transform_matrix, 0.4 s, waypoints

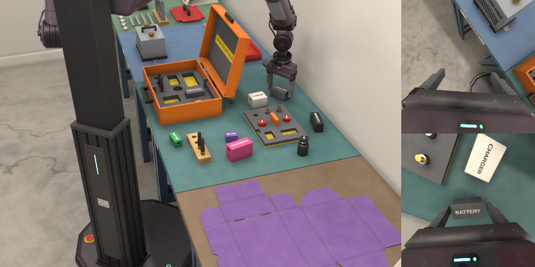R 447 -442 834, 0 0 -100, 32 95 0, 86. L 338 336 969, 34 0 -94, 0 -100 0, 110. Base. Camera -1229 -908 1817, 74 36 -57, 42 -91 -3
right matrix: -0.949 0.316 -0.003 0.447 0.316 0.949 0.000 -0.442 0.002 -0.001 -1.000 0.834; gripper: 0.086
left matrix: 0.941 -0.002 0.338 0.338 -0.002 -1.000 -0.002 0.336 0.338 0.001 -0.941 0.969; gripper: 0.110
base: 0.000 0.000 0.000

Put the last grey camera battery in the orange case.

right matrix: -0.949 0.316 0.001 0.447 0.316 0.949 0.005 -0.443 0.001 0.005 -1.000 0.833; gripper: 0.046
left matrix: 0.941 -0.002 0.338 0.338 -0.002 -1.000 -0.002 0.336 0.338 0.001 -0.941 0.970
